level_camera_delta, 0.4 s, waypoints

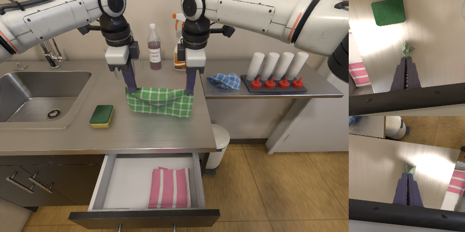R 53 333 453, 0 99 14, 1 14 -99, 3. L -143 327 452, 0 99 13, 0 -13 99, 3. Base. Head 0 46. Camera 1371, 0 72 70, 100 0 0

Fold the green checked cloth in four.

R501474500503500500501 L499475501503500501501 B500500500 E500500
